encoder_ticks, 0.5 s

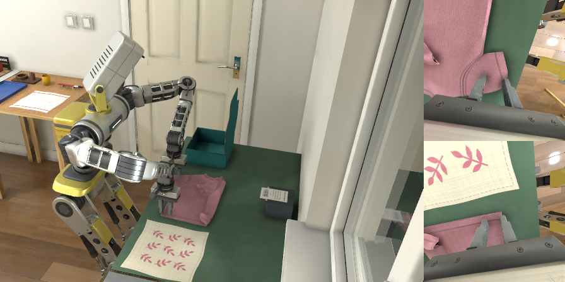R joints 102 25 -127 115 -93 57 -1, 354 -97 21, 0 0 -100, -100 4 0, 27. L joints 100 38 -126 127 77 -62 -2, 313 141 22, 0 0 -100, -100 4 0, 36. Torso joints 370. Base. Camera 783 -1314 1124, -17 84 -51, 97 23 5
3205,2336,605,3356,985,2698,2042,27,3182,2475,611,3491,2929,1348,2021,36,370,0,0,2048

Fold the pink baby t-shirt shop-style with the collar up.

3202,2335,603,3353,982,2695,2046,27,3180,2474,609,3489,2925,1351,2017,33,370,0,0,2048
